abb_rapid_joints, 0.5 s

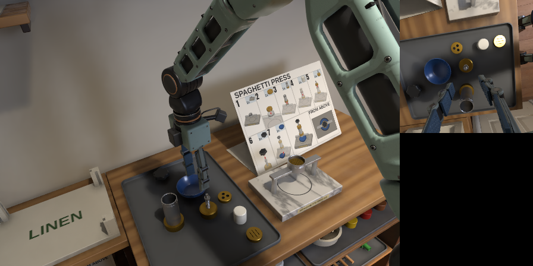R joints -2 35 10 99 -9 46 -79, 535 78 165, 1 -1 -100, -100 -9 -1, 59. Torso joints 412. Base. Camera 1 288 679, 76 -33 -55, -46 -88 -10
MoveAbsJ [-1.8,35.1,9.8,99.2,-8.8,46.1,-79.0], vmax, fine, tool0;
g_MoveTo 59.4;
Set_torso [411.8];
Set_base [0.0,0.0,0.0];

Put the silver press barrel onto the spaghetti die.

MoveAbsJ [-6.9,40.6,14.5,92.3,-13.3,47.7,-86.6], vmax, fine, tool0;
g_MoveTo 64.1;
